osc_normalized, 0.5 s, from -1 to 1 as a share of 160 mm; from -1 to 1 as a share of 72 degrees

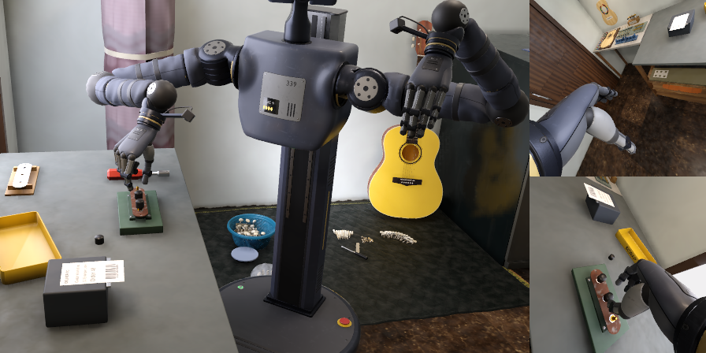R 472 -205 91, 1 1 -100, 99 -12 1, 20, tips 15 23 124, 15 72 125, 6 43 74, -10 41 66, -21 39 59. L 374 410 346, 0 0 -100, -100 0 0, 96, tips 15 12 123, 21 -106 124, 4 -106 125, -13 -107 122, -28 -104 102. Camera 1607 669 740, -83 -39 -40, -45 89 6

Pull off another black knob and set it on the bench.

[-0.019, -0.004, -0.017, -0.004, -0.001, -0.025, 0.57, 0.000, 0.000, 0.000, 0.000, 0.000, 0.000, 0.000, 0.000, 0.000, 0.000, 0.000, 0.000, 0.000, 0.000, 0.000, 0.000, 0.000, 0.000, 0.000, 0.000, 0.000, -1.00, 0.000, 0.000, 0.000, 0.000, 0.000, 0.000, 0.000, 0.000, 0.000, 0.000, 0.000, 0.000, 0.000, 0.000, 0.000]
